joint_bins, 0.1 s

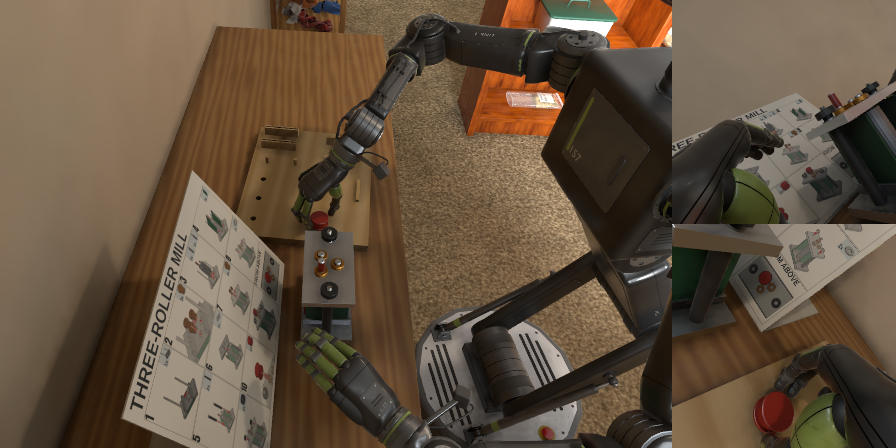R joints 76 46 -94 98 52 -49 46, 547 -165 47, -1 0 -100, 94 34 -1, 43, tips 15 18 124, 24 75 125, 6 76 125, -10 40 66, -21 39 60. L joints 28 41 -26 75 138 -44 -86, 581 206 107, 44 -67 -60, -42 44 -80, 96, tips 15 12 123, 21 -106 124, 4 -106 125, -13 -107 122, -28 -104 102. Torso joints 428. Base. Camera 668 555 839, -14 -65 -74, -99 16 5

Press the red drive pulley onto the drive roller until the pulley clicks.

128 127 128 128 127 128 128 64 128 130 128 128 125 128 128 124 128 128 128 128 128 128 128 128 128 128 128 128 128 128 255 128 128 128 128 128 128 128 128 128 128 128 128 128 128 128 128 128 128 128
